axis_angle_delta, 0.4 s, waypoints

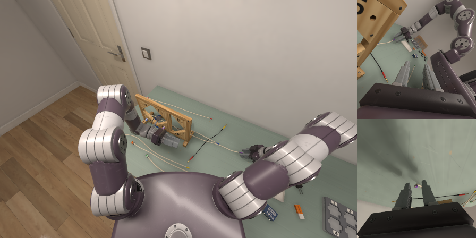R 313 -409 46, 33 38 -86, -76 66 -1, 29. L 306 8 214, -32 -93 -15, -77 16 62, 36. Base. Head 0 54. Camera 16 -2 825, 59 0 -81, 0 -100 0

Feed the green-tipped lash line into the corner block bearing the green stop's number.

right position: 0.1 0.0 0.8; rotation: -0.53 -0.79 -0.31 0.2; gripper: 3.6
left position: -0.1 -0.1 0.0; rotation: -0.79 0.59 0.19 0.2
base: 0.0 0.0 0.0
